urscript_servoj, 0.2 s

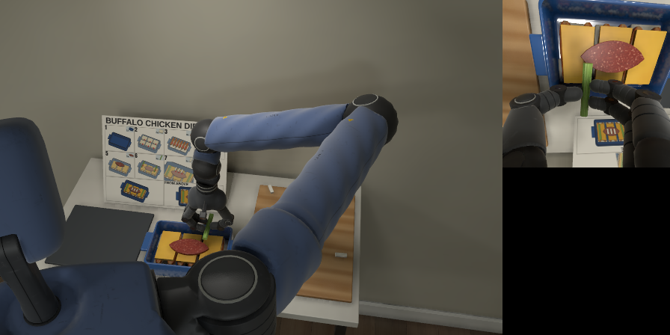R joints 86 51 -108 108 -67 -9 81, 684 -305 90, 3 5 -100, 43 90 6, 9, tips 0 -17 158, 15 15 159, -15 14 159. Torso joints 886. Camera -334 -163 1332, 69 -19 -70, -28 -96 -2
servoj([1.4935, 0.8948, -1.8933, 1.8908, -1.1617, -0.1611, 1.4064])
rq_move(239)
set_thumb([0.000, -0.017, 0.158])
set_index([0.015, 0.015, 0.159])
set_middle([-0.015, 0.014, 0.159])
set_torso([0.886])

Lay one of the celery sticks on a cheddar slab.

servoj([1.4826, 0.8170, -1.8819, 1.8985, -1.1610, -0.1799, 1.4805])
rq_move(255)
set_thumb([0.000, -0.013, 0.156])
set_index([0.015, 0.010, 0.157])
set_middle([-0.015, 0.010, 0.158])
